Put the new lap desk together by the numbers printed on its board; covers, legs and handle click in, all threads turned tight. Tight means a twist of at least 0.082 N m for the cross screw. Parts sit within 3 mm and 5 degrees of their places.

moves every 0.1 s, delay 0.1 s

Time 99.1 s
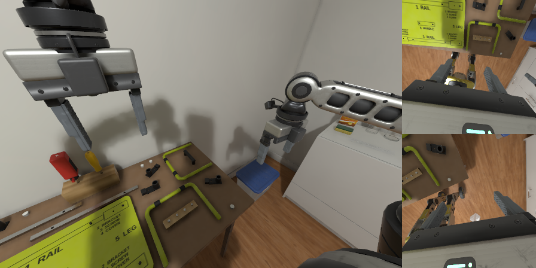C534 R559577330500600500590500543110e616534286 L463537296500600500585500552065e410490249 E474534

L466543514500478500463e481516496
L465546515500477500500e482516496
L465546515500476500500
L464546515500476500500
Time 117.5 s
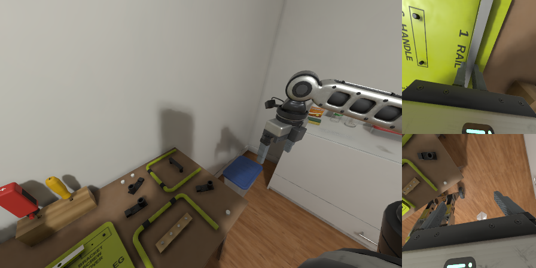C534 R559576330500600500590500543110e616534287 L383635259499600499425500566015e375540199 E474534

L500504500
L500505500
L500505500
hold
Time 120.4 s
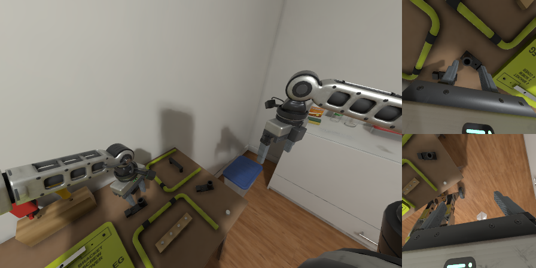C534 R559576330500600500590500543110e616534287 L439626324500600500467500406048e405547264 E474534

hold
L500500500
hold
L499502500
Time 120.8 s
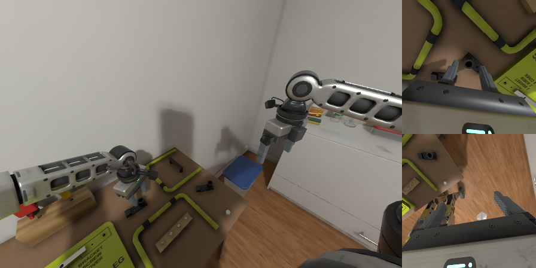C534 R559576330500600500590500543110e616534287 L439628325500600500470500405048e407549265 E474534

L498512500
L497522500
L499525500500501499500
L500522500
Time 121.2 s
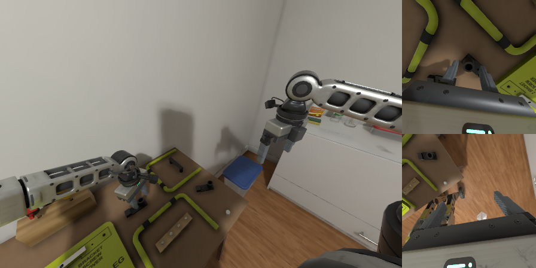C534 R559576330500600500590500543110e616534287 L439636325500600500469500405048e409553265 E475534

L500513500500500500500
hold
L500500500
L500500500500500500460
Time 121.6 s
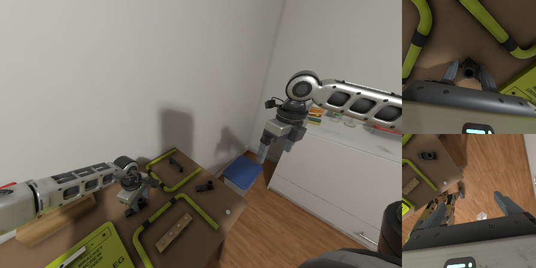C534 R559576330500600500590500543110e616534287 L439639325500600500469500405048e410555265 E474534

L500500500500500500460
L500500500500500500460
L500500500500500500490
L500500500500500500490
L500500500500500500490
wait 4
L500490500
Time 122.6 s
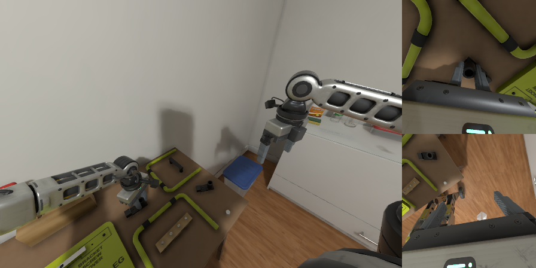C534 R559576330500600500590500543110e616534287 L439639325500600500469500405025e410555265 E474534

L498479498
L489474487500499500500
L478477473500497500500
L469484461500496500500
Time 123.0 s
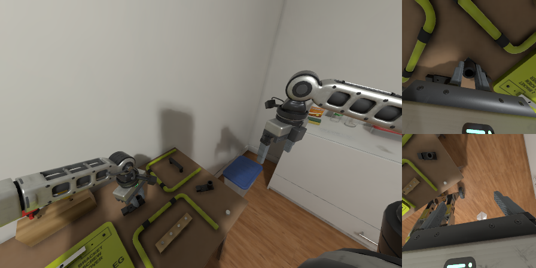C534 R559576330500600500590500543110e616534287 L437632323500600501470501405025e405551263 E474534

L464491454499496500500
L464498454499496499500
L468502460500497499500
L479510473499498500500e485497476
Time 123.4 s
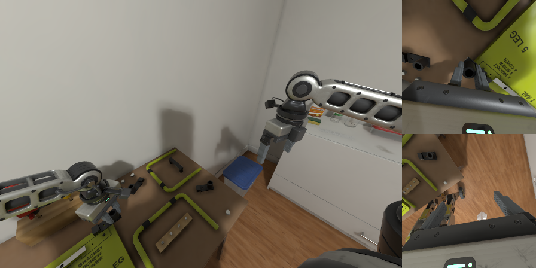C534 R559576330500600500590500543110e616534287 L422627304500600501476501403025e388545246 E475534

L491515487
L497510497
L499504499500499500500
hold
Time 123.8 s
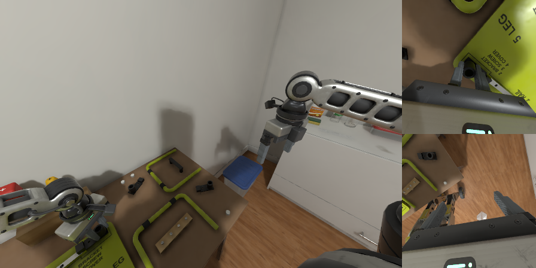C534 R559576330500600500590500543110e616534286 L416632297501600500477500403025e384546240 E474534

hold
hold
L501500501
L502500501500499501500
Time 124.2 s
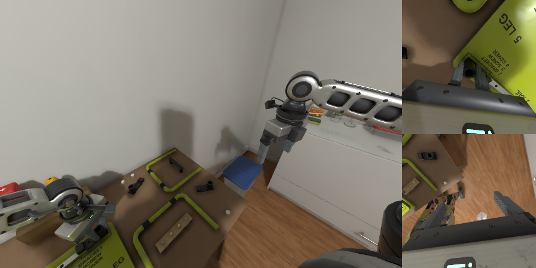C534 R559576330500600500590500543110e616534287 L416632297501600500478500402025e384546240 E474534

L502502500
L501503500
L500504500
L500505500
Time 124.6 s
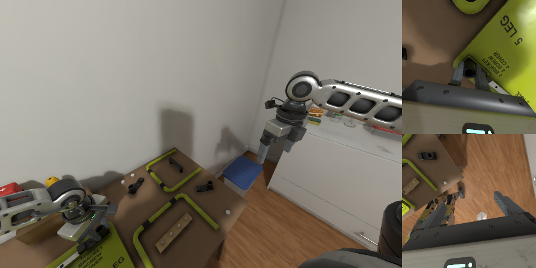C534 R559576330500600500590500543110e616534287 L417633297500600500479500402025e385546241 E475534

L500505500
L500505500
L500505500
L500505500
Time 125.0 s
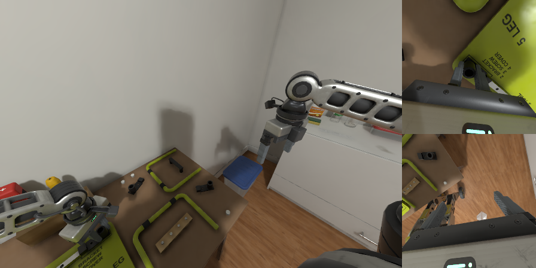C534 R559576330500600500590500543110e616534287 L417635297500600500479500402025e385547241 E474534

hold
hold
L500500500
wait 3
L500500500500500500521
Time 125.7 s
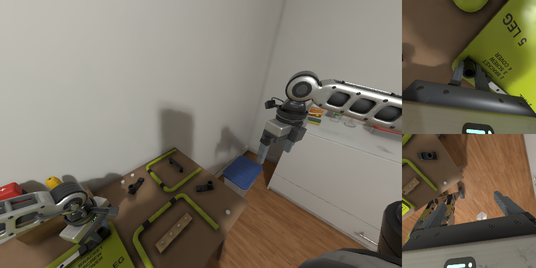C534 R559576330500600500590500543110e616534287 L417636297500600500479500402025e385548241 E474534

hold
hold
hold
L500494500
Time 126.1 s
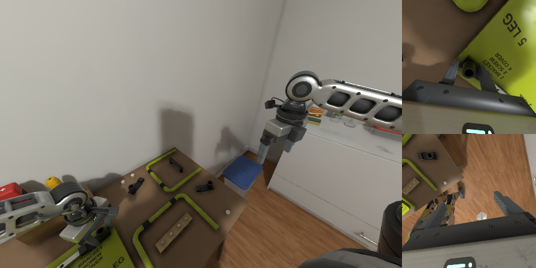C534 R559576330500600500590500543110e616534287 L417636297500600500479500402046e385548241 E475534

L500479500
L494469498500497499500
L479471492500487498503
L463480486500478497500
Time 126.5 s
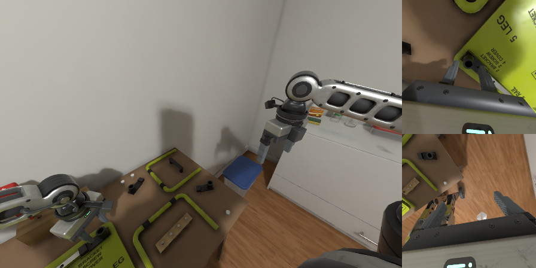C534 R559576330500600500590500543110e616534287 L415626296501600500483500401046e383544239 E475534

L451490482500472496500
L445497479500469495500
L443500478501469495500e490497461
L442501479501469496500e494498466
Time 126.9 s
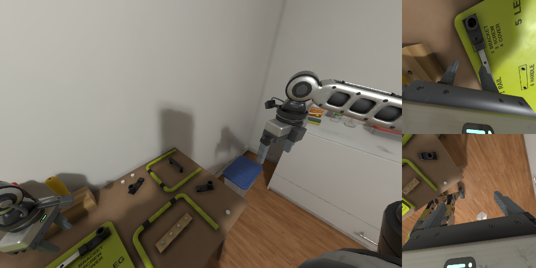C534 R559576330500600500590500543110e616533287 L393622288507600502526500404049e377542223 E474534

Re500499500 L442501480502469497500e496499470
L442501479502469497500
L442500479502470497500
L441499480503470497500
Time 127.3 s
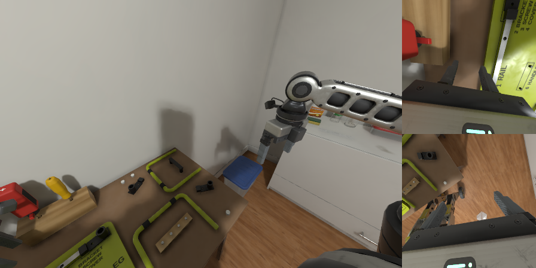C534 R559576330500600500590500543110e616534287 L368622279510599509567500426049e375541209 E475534

L441501480504469497500
L441501480504469498500
L441500480504469499500
L443500481504470499500
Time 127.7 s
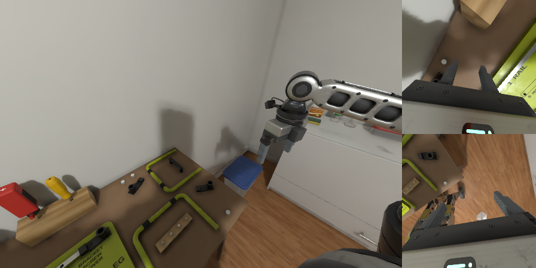C534 R559576330500600500590500543110e616534287 L342623270507598519594500465049e375542203 E475534

L446503482504472500500
L455507485503476500500
L472512491502484501500
L487514496501492501500
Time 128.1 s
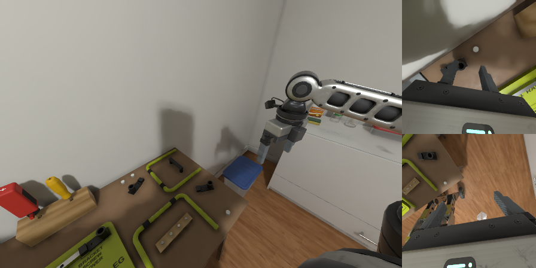C534 R559576330500600500590500543110e616534287 L320625262500597526600499504049e375546207 E474534

hold
L499502500
hold
hold
L498512498499499500500
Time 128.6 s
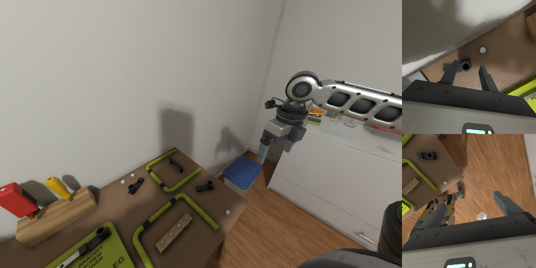C534 R559576330500600500590500543110e616534287 L318628262498596526600500508049e376549210 E474534

L495523497
L496527498
L499523499
L500513500
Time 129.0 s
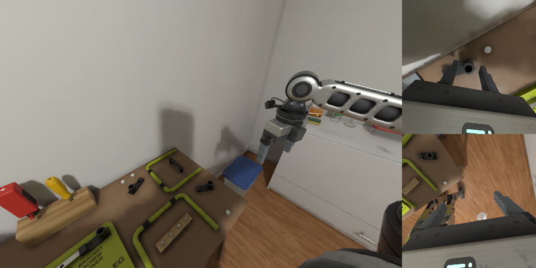C534 R559576330500600500590500543110e616534287 L317635261498597525600500509049e378555216 E475534

L500504500
hold
L500500499500500500460
L500500500500500500460
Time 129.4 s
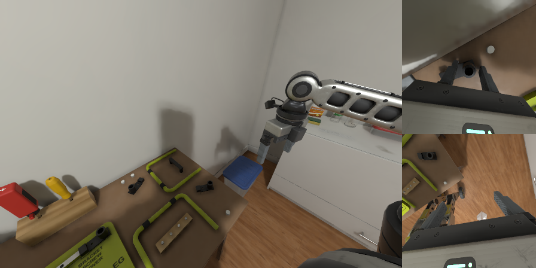C534 R559576330500600500590500543110e616534287 L317639261498597525600500509049e379558220 E474534

L500500500500500500460
L500500500500500500490
L500500500500500500490
L500500500500500500490
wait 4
L499489500
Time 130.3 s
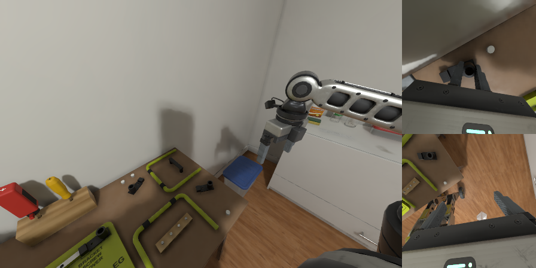C534 R559576330500600500590500543110e616534287 L317639261498597525600500509025e379558220 E475534

L500479499500502500500
L504477493500514500500
L509482488500526500500
L511488483500534500500
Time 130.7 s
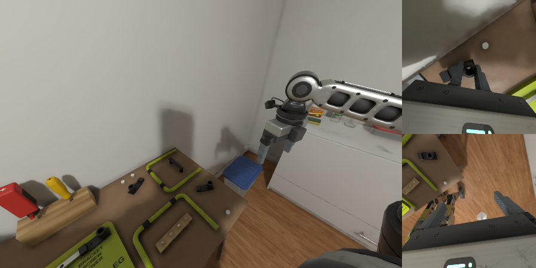C534 R559576330500600500590500543110e616534287 L318631259501597525600500494025e377553213 E474534

L513493480500537499500
L514496478500538499500
L513497477500539500500
L513498476500539500500
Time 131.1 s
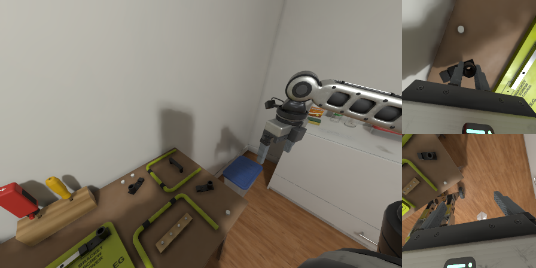C534 R559576330500600500590500543110e616534287 L324628250515597521582500442025e376550208 E475534

L513498475500539500500
L513499475500539500500e499493488
L513499475500539500500e499491487
L512499475500539500500
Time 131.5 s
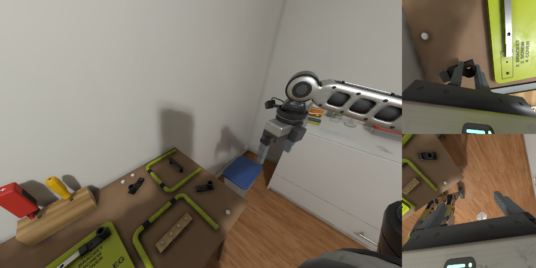C534 R559576330500600500590500543110e616534287 L330627239524597509535500406025e376548203 E474534

L512499475499539500500
L511498476500538500500
L511498476500538500500
L511499475500538499500
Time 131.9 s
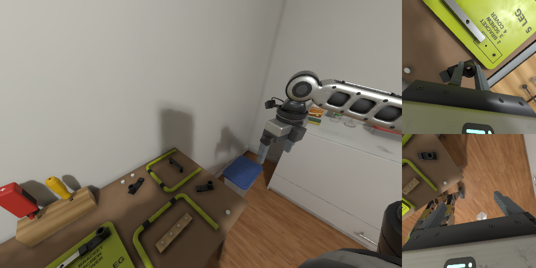C534 R559576330500600500590500543110e616534287 L335627228525597494478500403025e376545195 E475534

L510500475500539499500
L510501476500539500500
L509501477500538500500
L508502479500535500500
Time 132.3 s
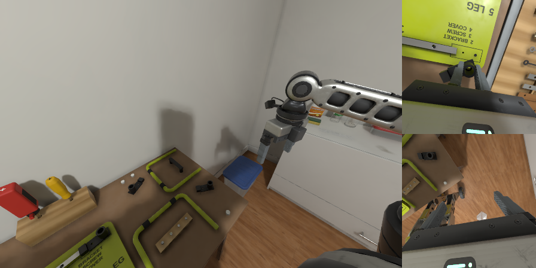C534 R559576330500600500590500543110e616534287 L339627218517597481427500432025e377542186 E475534

L507504482500532500500
L504510488500524499500
L502513494500516499500
L500510498500508500500
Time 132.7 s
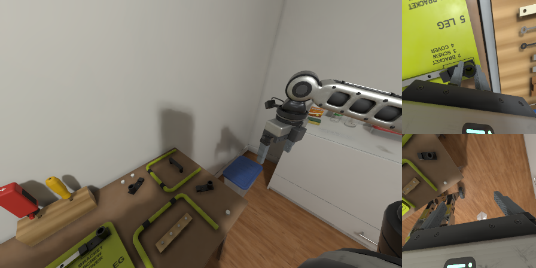C534 R559576330500600500590500543110e616534287 L342630211508597476405500468025e379540179 E474534

hold
L500500500
hold
hold
L499499501500501500500
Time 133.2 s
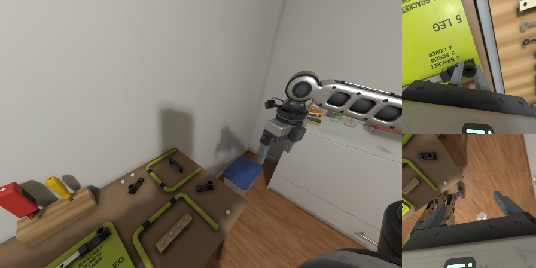C534 R559576330500600500590500543110e616534287 L342632210507597475404500472025e379540179 E474534

L498500502501502501500
L498502501
L499505500
L500506500
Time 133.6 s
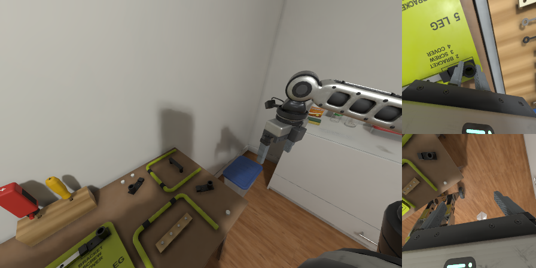C534 R559576330500600500590500543110e616534287 L341632211506597476403499474025e379540179 E474534

L500506500
L500507500499499500500
L501509500499498500500
hold
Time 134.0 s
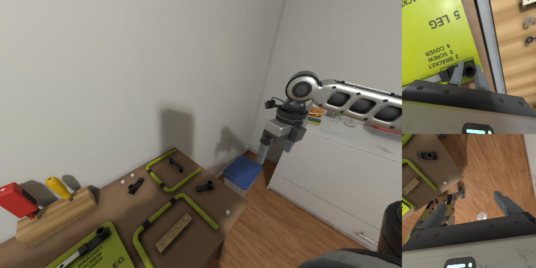C534 R559576330500600500590500543110e615534287 L341634211507597476404500472025e378541181 E475534

L500500500500501500500
hold
hold
hold
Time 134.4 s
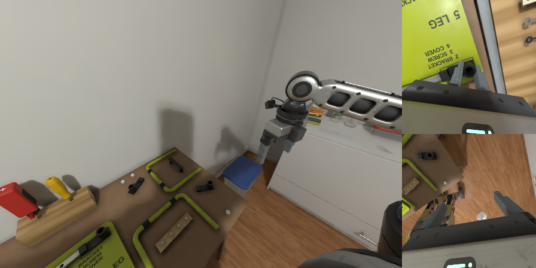C534 R559576330500600500590500543110e616534287 L341634211506597476404500473025e379541181 E475534

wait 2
L500495500500501500500
L500490500
L500492499
L500497499
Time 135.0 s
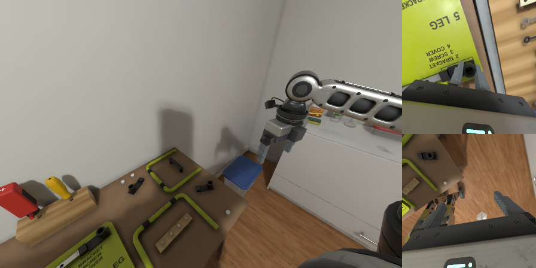C534 R559576330500600500590500543110e616534287 L341632211506597475403500474025e379540179 E475534

hold
hold
L500500500500499500500
L500500500499496501500
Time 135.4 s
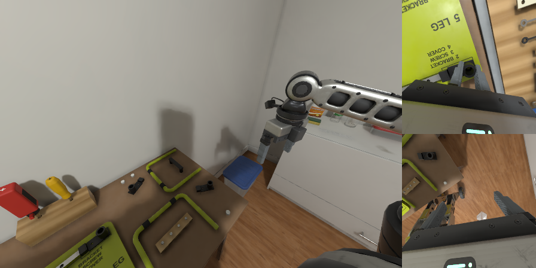C534 R559576330500600500590500543110e616534287 L341631211506597475403500474025e379540179 E475534

L500501500499495501500
L500503500
L500504500
L500505500
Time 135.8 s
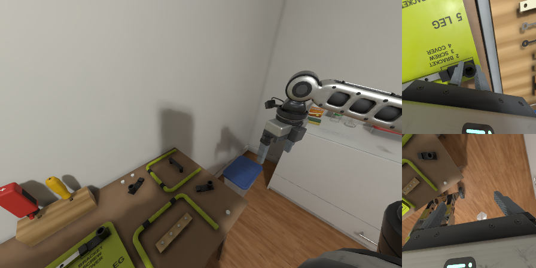C534 R559576330500600500590500543110e616534287 L341632211507597475405498469025e379540180 E474534

L500505500
L500505500
L500507500
L501509500499498500500
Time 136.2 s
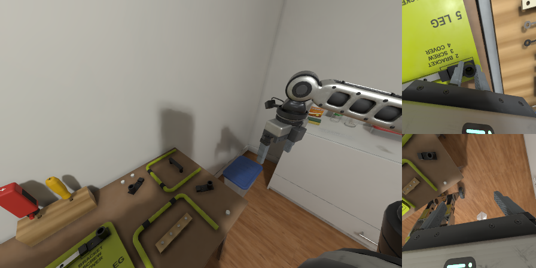C534 R559576330500600500590500543110e615534287 L341633211507597476405499469025e379541180 E474534

L501506500
L500500500501502500500
hold
hold
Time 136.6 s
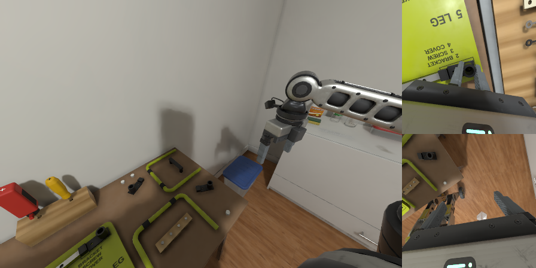C534 R559576330500600500590500543110e616534287 L341634211507597476405499469024e379541181 E475534

hold
L500500499499500500500
hold
L501498500
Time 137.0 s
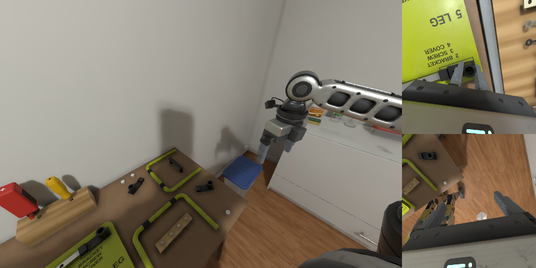C534 R559576330500600500590500543110e616534287 L341634211507597475405498469024e379541181 E475534

L501493500
L501491499
L500494500
hold
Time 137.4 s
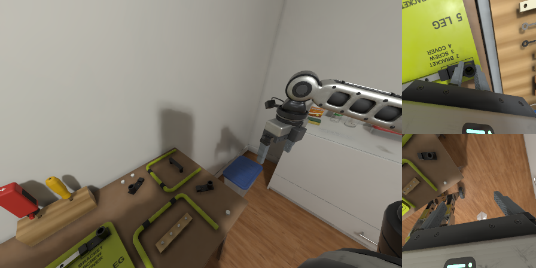C534 R559576330500600500590500543110e616534287 L341631211506597475405498469024e379540180 E474534

hold
hold
L500500500495496498500
L501500499491493497500
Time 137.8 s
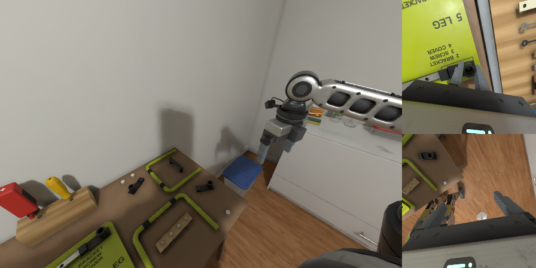C534 R559576330500600500590500543110e616534287 L341631211507596474405498469024e379540180 E475534

L501500500494495498500
L500500500
hold
hold
